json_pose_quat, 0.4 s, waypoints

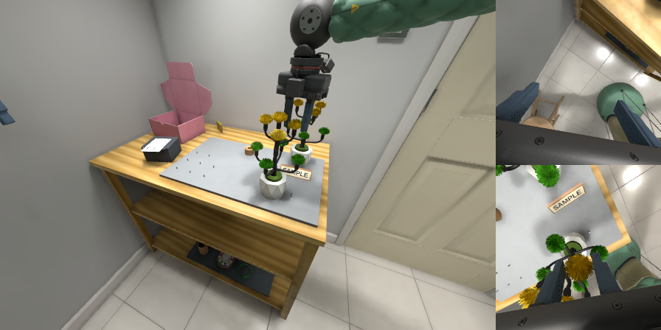R 581 -118 252, 0 0 -100, -64 -77 0, 39. L 520 632 284, 0 0 -100, 0 -100 0, 110. Base. Head 1 35. Camera 146 4 421, 82 1 -57, 1 -100 0
{"right": {"position": [0.581, -0.118, 0.252], "rotation": [0.000, -0.940, 0.341, 0.001], "gripper": 0.039}, "left": {"position": [0.520, 0.632, 0.284], "rotation": [0.001, 1.000, 0.000, -0.001], "gripper": 0.110}, "base": [0.000, 0.000, 0.000], "head": [0.014, 0.603]}

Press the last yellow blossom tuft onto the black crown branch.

{"right": {"position": [0.581, -0.118, 0.263], "rotation": [0.003, -0.942, 0.336, 0.001], "gripper": 0.052}, "left": {"position": [0.519, 0.632, 0.283], "rotation": [0.000, 1.000, 0.000, -0.001]}, "base": [0.000, 0.000, -0.001]}
